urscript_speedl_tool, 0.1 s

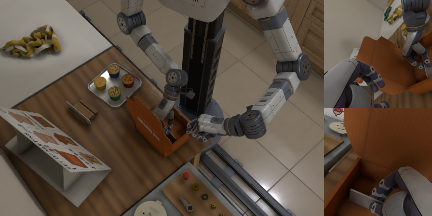R 17 1346 738, 18 92 -35, -78 -9 -62, 0, tips 16 40 124, 24 54 126, 6 53 125, -10 43 56, -22 42 51. L 119 1165 615, -44 89 -15, 80 30 -52, 24, tips 15 -27 125, 24 -66 125, 6 -66 125, -10 -40 66, -22 -39 60. Base. Camera 2164, 0 85 53, 100 0 0

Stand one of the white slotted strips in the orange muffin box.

speedl(in_tool([0.000, 0.000, 0.000, 0.00, 0.00, 0.00]), a=5) # right
rq_move(255) # right
set_thumb([0.000, -0.041, 0.010]) # right
set_index([0.005, 0.031, 0.006]) # right
set_middle([0.001, 0.030, 0.010]) # right
set_ring([0.000, 0.000, 0.000]) # right
set_little([0.000, 0.000, 0.000]) # right
speedl(in_tool([0.000, 0.000, 0.000, 0.00, 0.00, 0.00]), a=5) # left
rq_move(192) # left
set_thumb([0.000, 0.000, 0.000]) # left
set_index([0.000, 0.000, 0.000]) # left
set_middle([0.000, 0.000, 0.000]) # left
set_ring([0.000, 0.000, 0.000]) # left
set_little([0.000, 0.000, 0.000]) # left
set_base([0.000, 0.000, 0.00])
